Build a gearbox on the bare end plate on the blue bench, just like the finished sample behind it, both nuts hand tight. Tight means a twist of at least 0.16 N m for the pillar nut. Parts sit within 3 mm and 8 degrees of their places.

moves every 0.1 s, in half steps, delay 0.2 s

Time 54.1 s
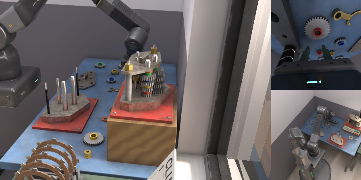C526 R500635561498587550400500496042e442513545

R490496437500478500500
R489506445500480500500
R492512467500488500500
R495508486500494500500
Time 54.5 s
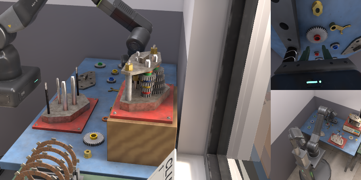C526 R499633552492587549401500485042e442514541

R498502496
hold
hold
hold
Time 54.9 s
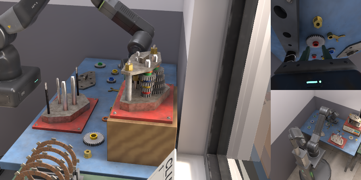C526 R498635547489586549402500479042e444516538

R498506502
R496514504
R496516504
R498512502
R500506500
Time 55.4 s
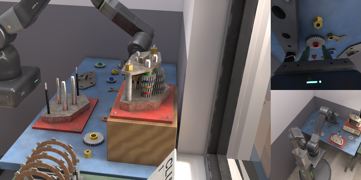C526 R498637547489586549402500479042e445516538

R500502500
R498500500
R498500500500500500460
R498500500500500500460
